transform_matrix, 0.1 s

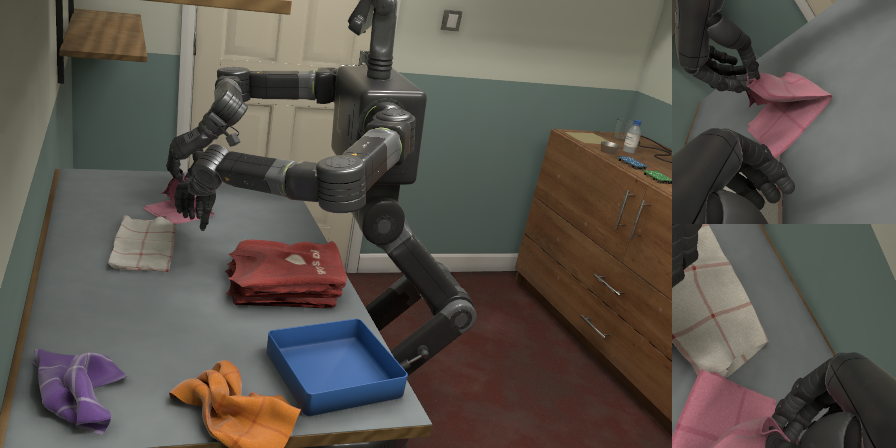R 486 -14 110, 0 -29 -96, 97 22 -7, 0, tips 17 42 122, 21 57 125, 4 57 125, -12 53 122, -28 54 110. L 457 175 76, 2 -11 -99, -23 97 -11, 36, tips 15 -21 125, 21 -72 125, 4 -73 125, -12 -73 121, -27 -75 109. Base. Camera 586 1742 784, -26 -88 -40, -96 23 13
right matrix: -0.230 0.973 -0.001 0.486 0.931 0.220 -0.293 -0.014 -0.285 -0.068 -0.956 0.110; gripper: 0.000; thumb: 0.017 0.042 0.122; index: 0.021 0.057 0.125; middle: 0.004 0.057 0.125; ring: -0.012 0.053 0.122; little: -0.028 0.054 0.110
left matrix: -0.973 -0.229 0.015 0.457 -0.229 0.968 -0.106 0.175 0.010 -0.106 -0.994 0.076; gripper: 0.036; thumb: 0.015 -0.021 0.125; index: 0.021 -0.072 0.125; middle: 0.004 -0.073 0.125; ring: -0.012 -0.073 0.121; little: -0.027 -0.075 0.109
base: 0.000 0.000 0.000

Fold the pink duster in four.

right matrix: -0.220 0.976 -0.001 0.488 0.929 0.209 -0.306 -0.013 -0.298 -0.069 -0.952 0.109; thumb: 0.017 0.050 0.119; index: 0.020 0.051 0.123; middle: 0.004 0.053 0.124
left matrix: -0.978 -0.210 0.020 0.465 -0.210 0.971 -0.110 0.185 0.004 -0.111 -0.994 0.077; thumb: 0.015 -0.022 0.124; index: 0.021 -0.072 0.126; little: -0.027 -0.074 0.109
